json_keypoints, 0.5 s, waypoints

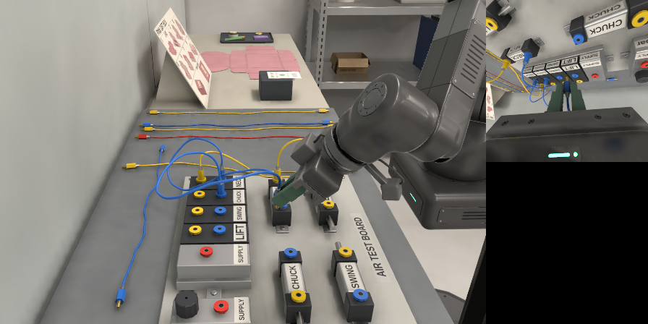R 493 301 151, 53 -38 -76, 38 91 -18, 12. Base. Camera 571 898 524, -2 -88 -47, -100 2 0
{"arm": {"points": [429.4, 345.9, 242.3, 486.9, 286.0, 154.2, 499.2, 315.5, 148.2]}, "base": [0.0, 0.0, 0.000]}

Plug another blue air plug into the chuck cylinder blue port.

{"arm": {"points": [417.2, 366.3, 196.3, 466.0, 316.8, 97.9, 478.1, 333.2, 97.8]}, "base": [-0.2, -0.1, 0.000]}
